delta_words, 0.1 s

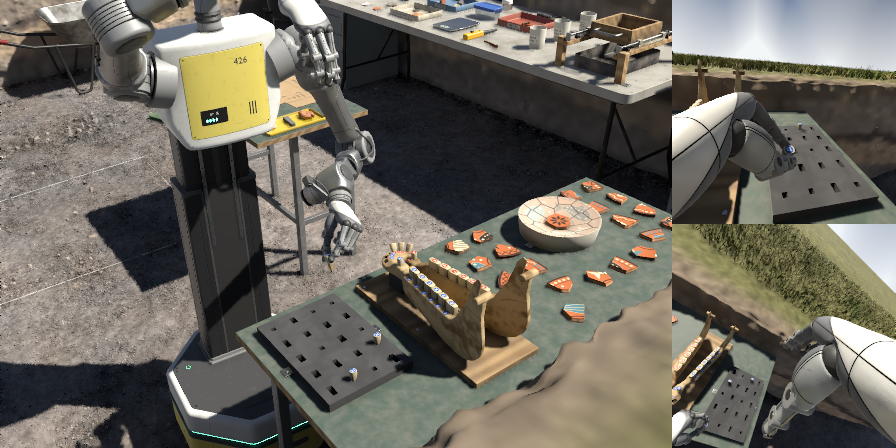R -57 451 1335, 0 100 0, 48 0 -88, 104, tips 9 -10 133, 25 112 135, 7 113 135, -11 113 131. L -58 933 1391, -38 69 -62, -63 30 72, 1, tips 16 -38 134, 17 -61 135, 7 -49 68, -11 -47 60. Base. Camera 1055, -2 52 85, 100 5 0

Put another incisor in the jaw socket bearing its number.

R right 0 tipaway 0 L right 39 up 3 away 34 tipnear 3 ccw 3 tipright 3 close 1t501484495i503514494m500500500r500500500 B500500500
